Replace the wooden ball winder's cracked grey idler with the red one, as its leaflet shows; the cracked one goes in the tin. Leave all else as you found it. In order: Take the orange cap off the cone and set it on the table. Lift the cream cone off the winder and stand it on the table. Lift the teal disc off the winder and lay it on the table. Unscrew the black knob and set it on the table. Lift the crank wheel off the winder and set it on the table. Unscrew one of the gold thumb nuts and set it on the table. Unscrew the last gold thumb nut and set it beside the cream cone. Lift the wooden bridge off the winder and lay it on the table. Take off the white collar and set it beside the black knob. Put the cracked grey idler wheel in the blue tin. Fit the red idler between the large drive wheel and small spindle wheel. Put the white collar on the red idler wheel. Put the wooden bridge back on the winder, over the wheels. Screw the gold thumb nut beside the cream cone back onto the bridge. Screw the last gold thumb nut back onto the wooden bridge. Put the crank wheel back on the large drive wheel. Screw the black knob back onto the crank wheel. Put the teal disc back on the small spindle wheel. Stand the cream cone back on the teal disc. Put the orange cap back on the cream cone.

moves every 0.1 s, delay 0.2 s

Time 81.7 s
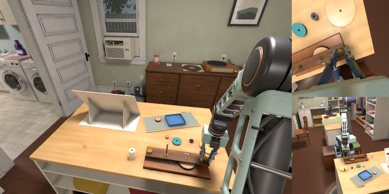C531 R574650358501600501598499480025e551518300

R498500499499447501500
R498500499499446501500e517503494
R498500499500446501500
R498500499500446502500
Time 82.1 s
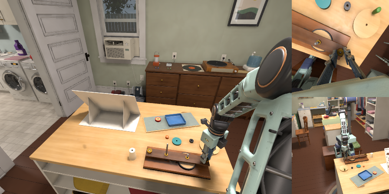C531 R574650358501600500581499558025e556518298

R498500500500447501500
R498500500500446501500
R498500500500446501500
R498500500500449501500
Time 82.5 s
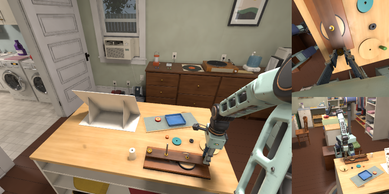C531 R574650358501600500513500599025e563519296

R498500500500461501500
R498500500500475501513
R498500500500488501500
hold
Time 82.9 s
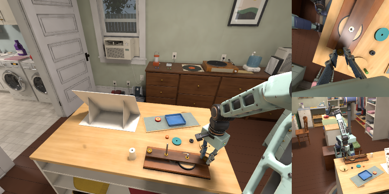C531 R574650358501600500444500583025e568521293

hold
R500500500500502501500
R500500500500512500500
R500500500499525500500
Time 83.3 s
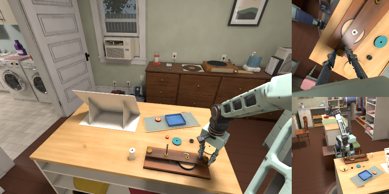C531 R573650358500600500435500576038e570521293

R500500500499539500500
R500500500500550500500
R500500500500555499500
R500500500499556500500
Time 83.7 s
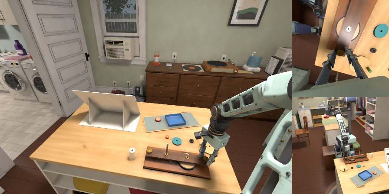C531 R573650358500600500466500594038e567520294

R501500500499557500500
R501500500499557499500
R500500500499556499500
R500500500500556500500
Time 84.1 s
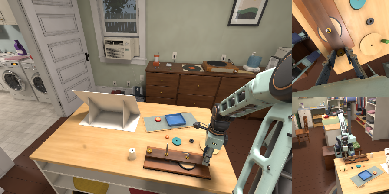C531 R573650358500600500549500587038e560519297

R500500500500555500500
R500500500499556500500
R500500500499556499500
R501500500499556499500e490499504
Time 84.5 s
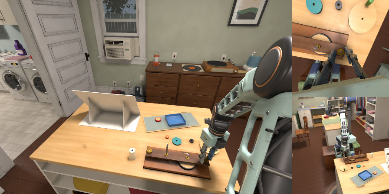C531 R573650358500600500598500520038e554518299

R500500500500555500500
R501500500500556500500
R500500500500556499500
R500500500499555499500
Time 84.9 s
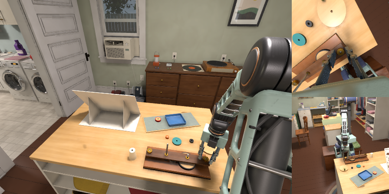C531 R573650358500600500580500439038e549518302

R500500500499557500500
R500500500500556500500
R500500500500555499500
R500500500500555499500
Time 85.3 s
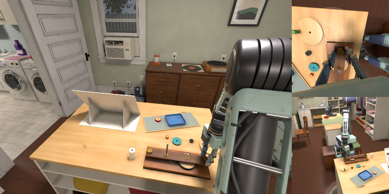C531 R573650358500600500505500400038e544518304

R501500500500556499500
R501500499500556500500
R500500500500556500500e489503505
R500500500500552500500
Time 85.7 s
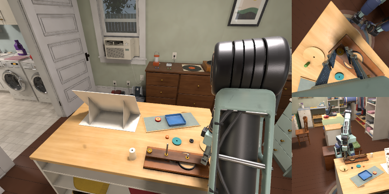C531 R573650358500600500428500430038e537519307

R500500500500540499500
R500500500499525499476
R500500500499512500500
hold
